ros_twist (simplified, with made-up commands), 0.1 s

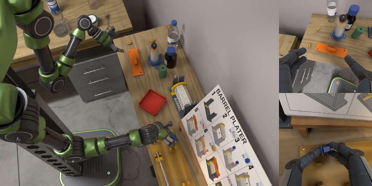R 617 -150 41, 62 -14 -77, 13 -95 28, 19, tips 0 -18 145, 12 17 147, -12 18 146. L 379 382 217, 54 29 -79, 31 -94 -14, 92, tips 0 56 145, 12 -54 146, -12 -54 146. Base. Camera 492 -590 1356, -2 49 -87, 99 -9 -7

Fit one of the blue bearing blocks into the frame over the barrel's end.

right_twist: {linear: {x: -0.004, y: 0.004, z: 0.102}, angular: {x: 0.00, y: 0.00, z: 0.00}}
right_gripper: {position: 0.005}
right_thumb: {thumb_x: 0.000, thumb_y: 0.000, thumb_z: 0.000}
right_index: {index_x: 0.000, index_y: 0.000, index_z: 0.000}
right_middle: {middle_x: 0.000, middle_y: 0.000, middle_z: 0.000}
left_twist: {linear: {x: 0.000, y: 0.000, z: 0.000}, angular: {x: 0.00, y: 0.00, z: 0.00}}
left_gripper: {position: 0.093}
left_thumb: {thumb_x: 0.000, thumb_y: 0.000, thumb_z: 0.000}
left_index: {index_x: 0.000, index_y: 0.000, index_z: 0.000}
left_middle: {middle_x: 0.000, middle_y: 0.000, middle_z: 0.000}
cmd_vel: {linear: {x: 0.000, y: 0.000}, angular: {z: 0.00}}
